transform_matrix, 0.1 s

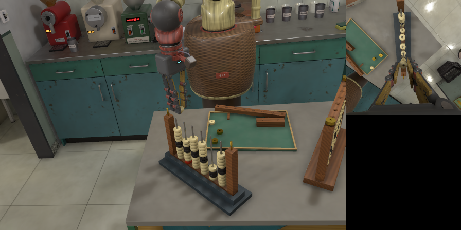R 728 -168 285, -1 1 -100, 70 -72 -1, 24. Base. Camera 1549 -78 781, -83 -12 -54, -6 99 -12
matrix: 0.717 0.697 -0.008 0.728 0.697 -0.717 0.007 -0.168 -0.001 -0.011 -1.000 0.285; gripper: 0.024
base: 0.000 0.000 0.000

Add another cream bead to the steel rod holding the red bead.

matrix: 0.717 0.697 -0.008 0.729 0.697 -0.717 0.006 -0.167 -0.001 -0.010 -1.000 0.280; gripper: 0.019
